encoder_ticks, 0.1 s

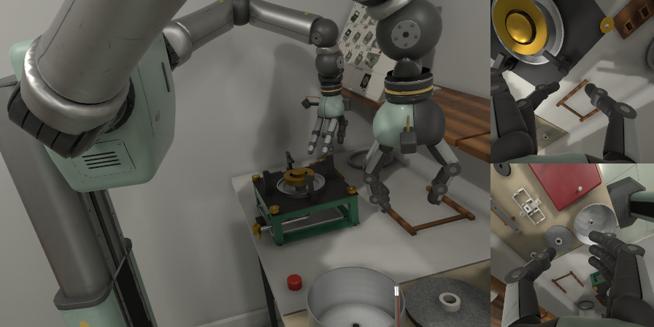R joints 130 35 -129 107 -67 26 -8, 523 -220 1144, 0 0 -100, -96 27 1, 51, tips 0 -35 145, 23 33 146, 0 34 147, -23 33 147. L joints 112 53 -127 102 -69 9 7, 516 350 1017, -1 0 -100, 63 77 -1, 39, tips 0 29 145, 23 -101 131, 0 -27 147, -23 -103 129. Torso joints 841. Base. Camera 340 -740 1448, -8 92 -38, 99 2 -17
3522,2442,581,3260,1283,2349,1952,51,0,-35,145,23,33,146,0,34,147,-23,33,147,3323,2650,602,3203,1266,2156,2124,39,0,29,145,23,-101,131,0,-27,147,-23,-103,129,841,0,0,2048

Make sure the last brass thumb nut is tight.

3521,2442,581,3260,1283,2349,1952,52,0,-35,145,23,33,147,0,34,147,-23,34,146,3349,2684,568,3190,1263,2170,1844,39,0,29,144,23,-103,129,0,-27,147,-23,-103,129,841,0,0,2048
